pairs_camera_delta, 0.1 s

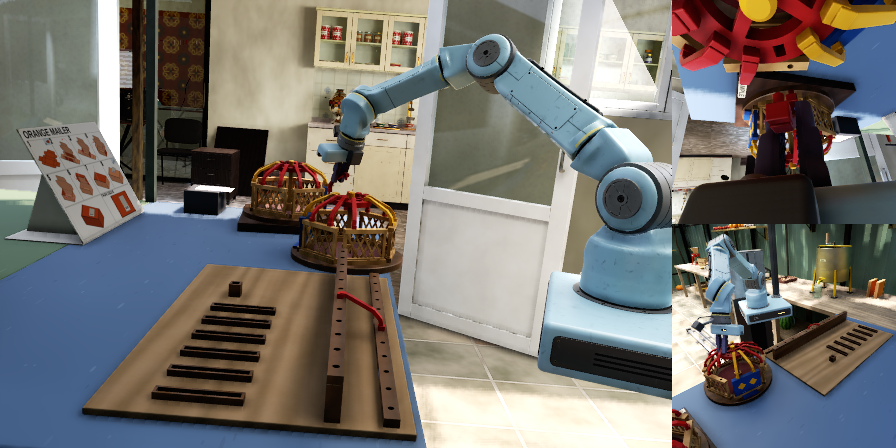R 9 -118 1489, -27 82 51, -84 6 -55, 9. Base. Camera 393, 7 -97 -21

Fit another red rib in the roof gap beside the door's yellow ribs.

position x=-2 y=+20 z=+6 rotation rx=+0.2 ry=-0.4 rz=-0.2 grip=-9 | base forward=+0 left=+0 turn_left=+0.0
